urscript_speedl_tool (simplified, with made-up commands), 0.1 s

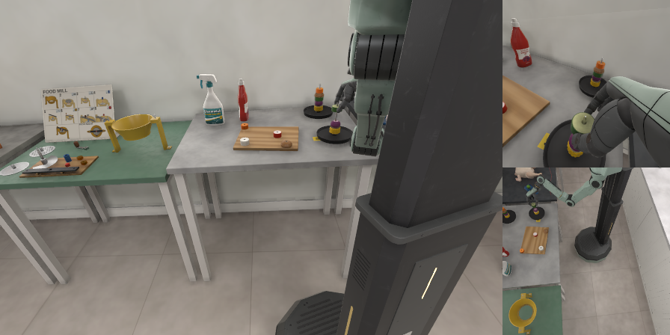R 373 464 1204, -41 91 1, 0 -1 100, 25, tips 22 25 148, 20 85 150, 8 54 76, -13 52 67. Base. Camera 620, -4 54 84, 100 7 0

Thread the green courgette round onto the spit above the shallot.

speedl(in_tool([-0.057, -0.001, 0.124, 0.00, 0.00, 0.00]), a=5)
rq_move(232)
set_thumb([0.000, 0.000, 0.000])
set_index([0.000, 0.000, 0.000])
set_middle([0.000, 0.000, 0.000])
set_ring([0.000, 0.000, 0.000])
set_base([0.000, 0.000, 0.00])
